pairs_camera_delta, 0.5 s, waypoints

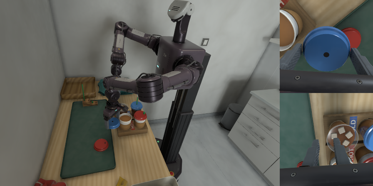R -170 24 1080, -8 83 55, 96 -8 27, 27. L -169 181 932, -9 83 55, -50 44 -75, 92. Base. Camera 838, 9 -83 -55

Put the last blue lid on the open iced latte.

R: position x=-169 y=-74 z=+48 rotation rx=-0.4 ry=+3.0 rz=+2.1 | L: position x=+43 y=-118 z=+132 rotation rx=+0.2 ry=+0.1 rz=-0.1 grip=-3 | base forward=+0 left=+0 turn_left=+0.0
